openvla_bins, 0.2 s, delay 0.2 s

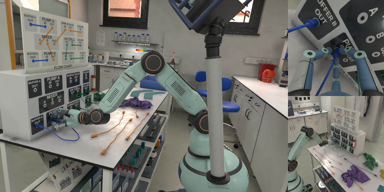R -445 121 950, -96 9 28, 16 -62 77, 22, tips 0 -20 146, 16 9 146, -16 10 146. Base. Camera 455, 8 -96 -25

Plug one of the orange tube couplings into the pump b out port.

136 120 125 127 127 128 57 128 128 128 127 128 128 128 128 128 128 128 128
